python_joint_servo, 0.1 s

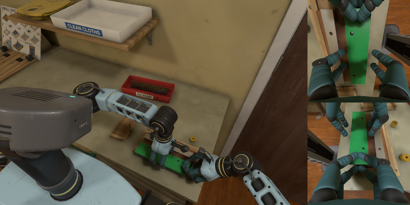R joints 45 104 -58 133 -45 55 -167, 321 -224 862, 3 72 -70, 100 -4 0, 0, tips 19 -7 131, 19 6 129, -19 5 130, -19 -8 130. L joints 88 -4 -83 95 -92 97 -85, 324 -121 870, 0 0 -100, -100 6 0, 59, tips 18 37 131, 19 -38 131, -19 -38 131, -19 38 131. Torso joints 572. Base. Camera -8 -245 1538, 63 29 -72, 40 -91 -2
right.servo_j([0.785, 1.820, -1.018, 2.321, -0.780, 0.954, -2.913])
right.gripper.move(0.000)
right.move_thumb(0.019, -0.007, 0.131)
right.move_index(0.019, 0.006, 0.129)
right.move_middle(-0.019, 0.005, 0.130)
right.move_ring(-0.019, -0.008, 0.130)
left.servo_j([1.536, -0.078, -1.449, 1.655, -1.601, 1.691, -1.477])
left.gripper.move(0.059)
left.move_thumb(0.018, 0.037, 0.131)
left.move_index(0.019, -0.038, 0.131)
left.move_middle(-0.019, -0.038, 0.131)
left.move_ring(-0.019, 0.038, 0.131)
torso.move(0.572)
base.move(0.000, 0.000, 0.000)

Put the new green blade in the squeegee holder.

right.servo_j([0.784, 1.812, -1.018, 2.325, -0.781, 0.945, -2.908])
right.move_thumb(0.019, -0.005, 0.130)
right.move_index(0.019, 0.004, 0.129)
right.move_middle(-0.019, 0.003, 0.129)
right.move_ring(-0.019, -0.005, 0.129)
left.servo_j([1.536, -0.071, -1.447, 1.663, -1.600, 1.691, -1.477])
left.move_middle(-0.019, -0.037, 0.131)
